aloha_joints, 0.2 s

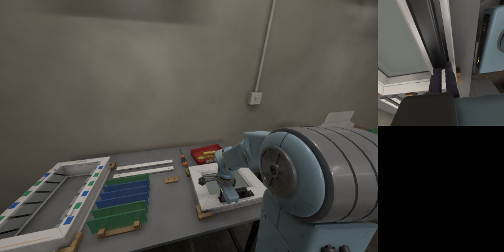R joints 4 2 -6 131 -15 54 65, 372 -59 64, 0 -1 -100, -100 0 0, 7. Torso joints 354. Camera 30 164 558, 90 -20 -40, -22 -98 0
[0.072, 0.039, -0.112, 2.285, -0.259, 0.947, 1.141, 0.10, 0.354]

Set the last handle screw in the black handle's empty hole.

[0.060, 0.036, -0.130, 2.289, -0.250, 0.940, 1.568, 0.00, 0.354]
